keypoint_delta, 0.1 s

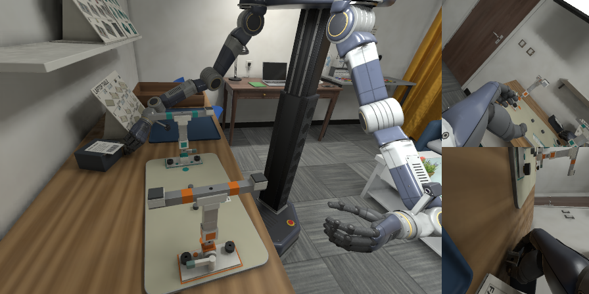R -381 479 753, -70 67 -24, 32 0 -95, 14, tips 15 26 124, 15 66 126, 6 44 74, -10 40 66, -21 39 60. L 287 365 330, -86 7 50, 51 6 86, 51, tips 15 -14 124, 21 -80 126, 4 -80 126, -12 -80 122, -27 -82 109. Base. Camera 1298, 3 51 86, 100 -5 0

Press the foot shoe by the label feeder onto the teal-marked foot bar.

R500499500505501488496501514t502519494i503482493m500500497r500500497l501500497 L500500500t500500500i500500500m500499500r500499500l500500500 B500500500
